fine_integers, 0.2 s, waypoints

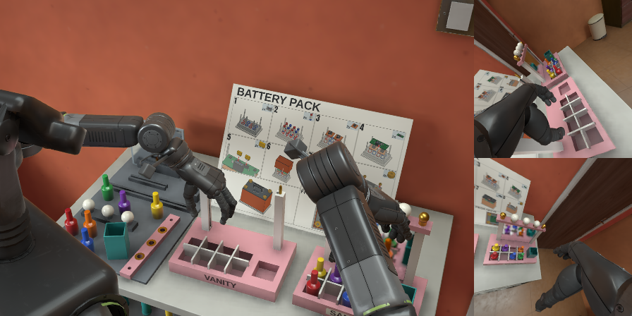R 459 -292 342, -1 0 -100, 96 -26 0, 96, tips 15 -12 123, 21 106 124, 4 106 125, -13 107 122, -28 104 102. L 487 103 145, 2 -6 -100, -42 90 -7, 55, tips 15 -12 124, 23 -82 125, 6 -82 125, -10 -40 66, -22 -39 59. Camera -201 -626 1039, 59 55 -59, 68 -73 -1
45872,-29216,34242,-24945,-19068,92,9600,1496,-1204,12306,2111,10564,12424,396,10632,12532,-1254,10668,12163,-2815,10435,10223,48674,10262,14502,-6816,30593,-1030,5491,1473,-1237,12417,2338,-8226,12516,650,-8230,12492,-1001,-4045,6597,-2168,-3923,5934

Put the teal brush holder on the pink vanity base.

45879,-29189,34291,-24952,-19075,88,9600,1492,-1200,12307,2113,10562,12425,393,10631,12533,-1256,10666,12164,-2816,10434,10224,46022,13629,18101,-7888,30360,-743,6609,1465,-607,12407,2336,-8730,12507,647,-8741,12484,-1002,-4039,6606,-2074,-3934,5961
